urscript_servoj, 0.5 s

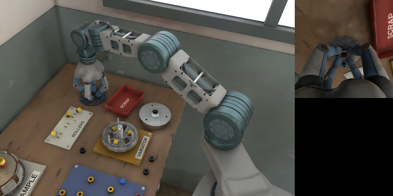R joints 46 -44 57 50 -1 73 -120, 697 -140 20, 0 0 -100, -47 88 0, 24, tips 0 -22 156, 22 0 157, 0 22 157, -21 0 156. Torso joints 485. Camera 130 449 764, 34 -64 -69, -86 -52 5
servoj([0.8110, -0.7703, 0.9884, 0.8792, -0.0109, 1.2758, -2.0941])
rq_move(216)
set_thumb([0.000, -0.022, 0.156])
set_index([0.022, 0.000, 0.157])
set_middle([0.000, 0.022, 0.157])
set_ring([-0.021, 0.000, 0.156])
set_torso([0.485])

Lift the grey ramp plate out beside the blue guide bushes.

servoj([0.8134, -0.7740, 0.9899, 0.8828, -0.0074, 1.2688, -2.0959])
rq_move(202)
set_thumb([0.000, -0.026, 0.157])
set_index([0.026, 0.000, 0.157])
set_middle([0.000, 0.026, 0.157])
set_ring([-0.025, 0.000, 0.157])
